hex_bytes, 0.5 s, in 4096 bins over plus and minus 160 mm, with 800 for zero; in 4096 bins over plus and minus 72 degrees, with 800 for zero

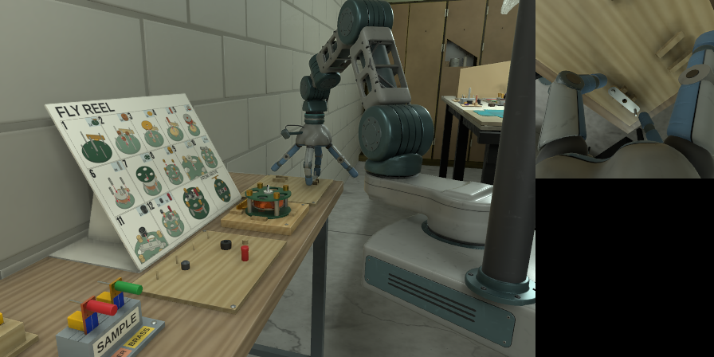R 137 292 1175, 0 100 0, 33 0 94, 83, tips 0 -51 158, 124 0 138, 0 51 157, -124 0 138. Base. Camera 317, 0 25 97, 100 1 0

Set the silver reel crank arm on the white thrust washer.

8008008008008008009C18008697F58008008008007947F6800800800800800800
